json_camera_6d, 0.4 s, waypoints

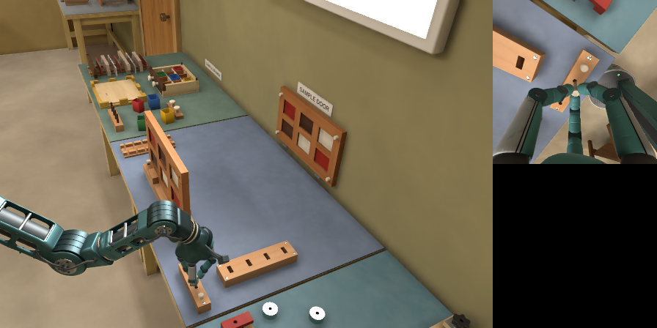R -134 297 1070, -4 82 57, -90 22 -39, 8, tips 0 -11 152, 12 7 152, -10 6 152. Base. Camera 939, 4 -82 -57
{"arm": {"position": [-0.134, 0.297, 1.070], "rotation": [0.444, 0.523, -0.728, -0.895, 0.222, -0.387], "gripper": 0.008, "thumb": [0.000, -0.011, 0.152], "index": [0.012, 0.007, 0.152], "middle": [-0.010, 0.006, 0.152]}, "base": [0.000, 0.000, 0.000]}

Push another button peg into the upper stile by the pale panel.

{"arm": {"position": [-0.162, 0.243, 1.082], "rotation": [0.610, 0.294, -0.735, -0.717, 0.601, -0.354], "gripper": 0.023, "thumb": [0.000, 0.015, 0.135], "index": [-0.019, -0.011, 0.126], "middle": [0.020, -0.011, 0.127]}, "base": [0.000, 0.000, 0.000]}
